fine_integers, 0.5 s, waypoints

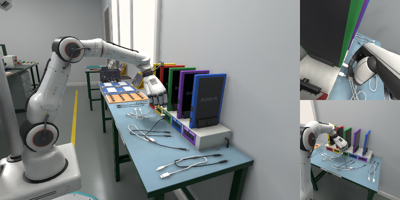R 678 43 112, 31 11 -95, -14 -98 -15, 0, tips 23 57 155, 26 75 158, 9 64 89, -15 61 80, -31 59 73. Base. Camera 149 -748 452, 47 83 -30, 88 -48 2
67779,4288,11219,-29660,2391,-4530,0,2287,5655,15479,2624,7500,15782,947,6444,8861,-1477,6062,8012,-3119,5898,7280,0,0,0

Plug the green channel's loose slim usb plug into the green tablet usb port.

67486,4227,11541,-29704,2188,-4639,202,2414,4836,15445,2533,8521,15616,853,6147,10335,-1431,5788,8856,-3011,5571,8317,81,-6,-6
